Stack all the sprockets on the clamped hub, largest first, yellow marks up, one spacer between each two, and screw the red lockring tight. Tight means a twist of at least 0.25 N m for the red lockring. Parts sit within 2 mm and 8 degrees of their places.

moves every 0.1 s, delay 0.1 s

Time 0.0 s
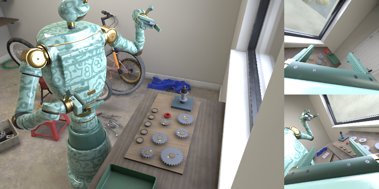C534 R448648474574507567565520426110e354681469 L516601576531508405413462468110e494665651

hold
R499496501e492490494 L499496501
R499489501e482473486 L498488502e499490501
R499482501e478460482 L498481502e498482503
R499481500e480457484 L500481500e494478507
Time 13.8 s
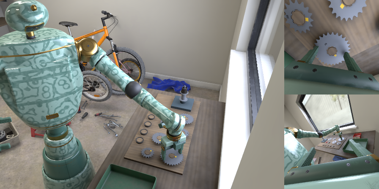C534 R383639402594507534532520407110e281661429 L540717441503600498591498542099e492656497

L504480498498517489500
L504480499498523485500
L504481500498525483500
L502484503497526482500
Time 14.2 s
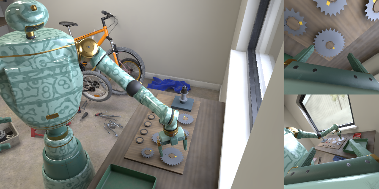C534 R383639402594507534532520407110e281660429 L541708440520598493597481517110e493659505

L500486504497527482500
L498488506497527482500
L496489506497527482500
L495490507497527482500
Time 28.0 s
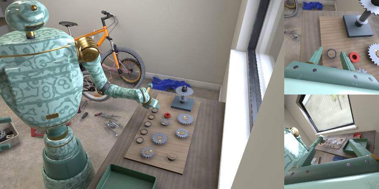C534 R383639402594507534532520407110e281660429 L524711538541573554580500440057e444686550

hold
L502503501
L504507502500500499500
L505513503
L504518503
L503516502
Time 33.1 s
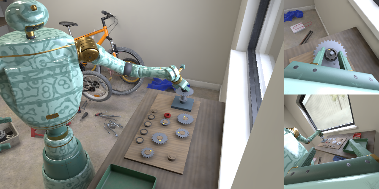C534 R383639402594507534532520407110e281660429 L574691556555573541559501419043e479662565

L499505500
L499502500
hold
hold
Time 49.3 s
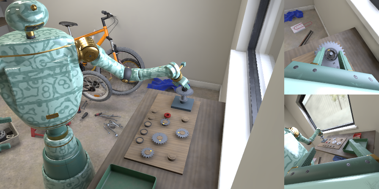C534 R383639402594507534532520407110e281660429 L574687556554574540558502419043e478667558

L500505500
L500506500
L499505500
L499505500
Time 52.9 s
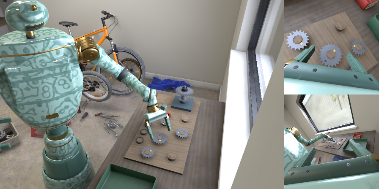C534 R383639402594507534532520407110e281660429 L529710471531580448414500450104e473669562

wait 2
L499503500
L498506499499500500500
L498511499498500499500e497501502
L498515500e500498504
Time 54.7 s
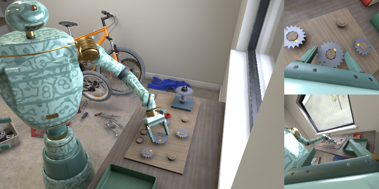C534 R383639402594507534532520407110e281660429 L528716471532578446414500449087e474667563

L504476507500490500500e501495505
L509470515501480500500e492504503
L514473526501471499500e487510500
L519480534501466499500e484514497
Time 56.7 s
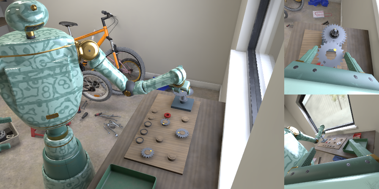C534 R383639402594507534532520407110e281660429 L563682539523580556593500462087e486669524

L517494535501469499500
L515498531500473499500
L509506521500482499500
L503512511500490500500
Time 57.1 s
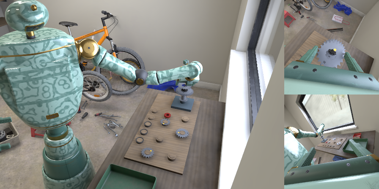C534 R383639402594507534532520407110e281660429 L571680554495580560600500508087e502649524

L501512504500496500500
L500508501
L500505500
L499503500
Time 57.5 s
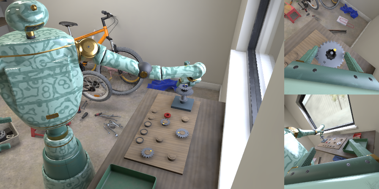C534 R383639402594507534532520407110e281660429 L572685557489580559598500518087e505643526

hold
hold
L500500500
hold
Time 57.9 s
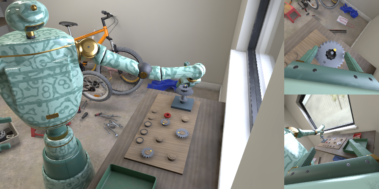C534 R383639402594507534532520407110e281660429 L572686557489580559598500517087e505643526

hold
hold
L500500501
L500501502500499499500
L500502503
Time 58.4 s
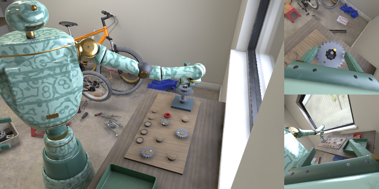C534 R383639402594507534532520407110e281660429 L572686557489580559598500518087e505643526

L500502504
L500503503501500500500
L501503501
L501502500
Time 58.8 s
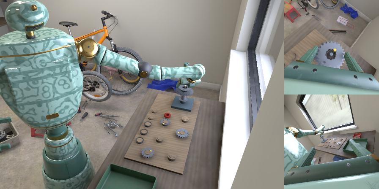C534 R383639402594507534532520407110e281660429 L572688558489579560598499518087e505642527

L500501502
L499501502
L499501499
hold
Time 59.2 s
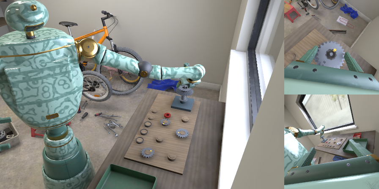C534 R383639402594507534532520407110e281660429 L572688558490579560598499518087e505642527

L499501502
hold
L499499499
hold
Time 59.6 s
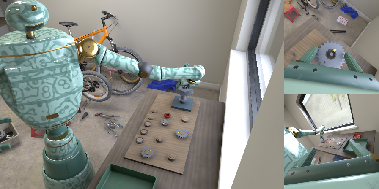C534 R383639402594507534532520407110e281660429 L572689558490579560598499518087e505643527

L499500501
L499501501
L500502501
L500503500
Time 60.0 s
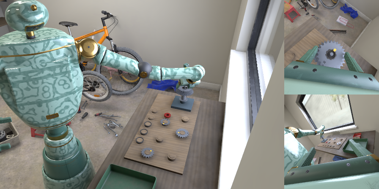C534 R383639402594507534532520407110e281660429 L572689558490579560598499518087e505643527

L500504500
L499505500
L499505500
L499504500
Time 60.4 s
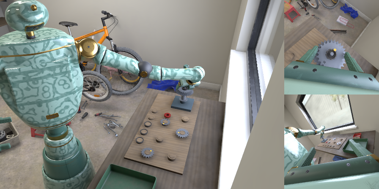C534 R383639402594507534532520407110e281660429 L572692558490579560598499518087e505642527

hold
hold
L499500501500500500510
hold
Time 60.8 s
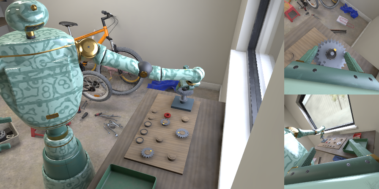C534 R383639402594507534532520407110e281660429 L572692558490579560598499518087e505642527

L500500500
hold
L500499499
L501494496
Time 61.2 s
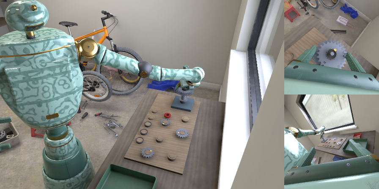C534 R383639402594507534532520407110e281660429 L572692558490579560598499518097e505642527

L501489490499500500460
L496484479500503500500
L489483470500508500500
L480492470501514500500
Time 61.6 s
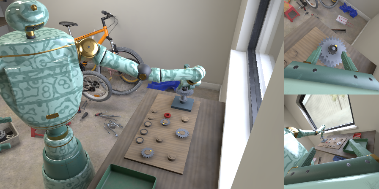C534 R383639402594507534532520407110e281660429 L570686550494580560599498513057e502650522

L473503475501520501500
L468510477502524501500
L464513474502528501500e450550505
L459515469502532501500e444546513
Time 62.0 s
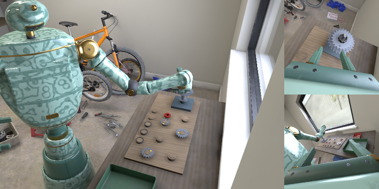C534 R383639402594507534532520407110e281660429 L559688540511579561599498485057e489667519

L456516466502534501500e442539520
L456516466502534501500e445529528
L457517466501534501500
L457517465501534501500
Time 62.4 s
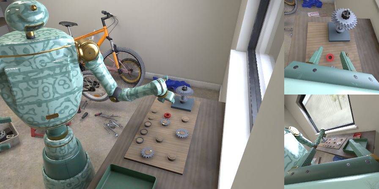C534 R383639402594507534532520407110e281660429 L539695524543576548575499434057e460685533

L457517465501535500500
L457518465501535500500
L459521468500533500500
L464525472500529500500
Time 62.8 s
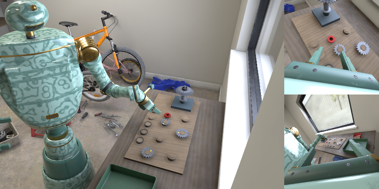C534 R383639402594507534532520407110e281660429 L523701511562574527540500408057e449685549

L475524481500520501500
L487521490499511501500
L496514497
L499508500
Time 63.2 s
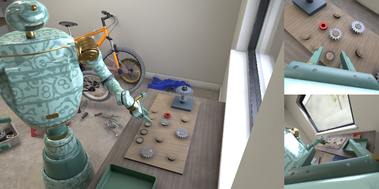C534 R383639402594507534532520407110e281660429 L514710504566574511516500401057e449678564

L499503500
hold
hold
hold
hold
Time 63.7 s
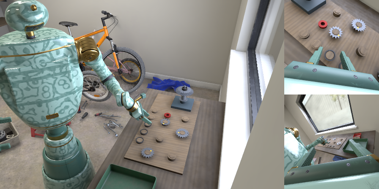C534 R383639402594507534532520407110e281660429 L514711504566574510516500401057e449678565

L500503501
L500507500
L500513500
L500517500500500501500
L500515500
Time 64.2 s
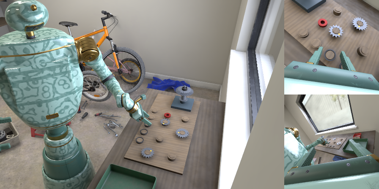C534 R383639402594507534532520407110e281660429 L514714504566574510516500401057e449678565

L500510500
L500505501
L499502501500501500473
hold
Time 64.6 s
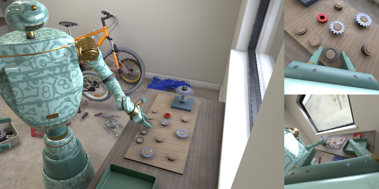C534 R383639402594507534532520407110e281660429 L514719504565575510516500401057e450677566

hold
hold
hold
L500499500
L500498500
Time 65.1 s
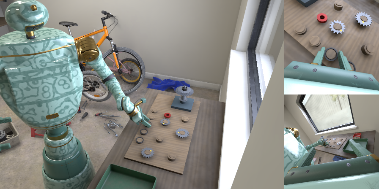C534 R383639402594507534532520407110e281660429 L514719504566575510515500401043e450677566

L500492499
L500484500
L502474502500499500500
L507467506
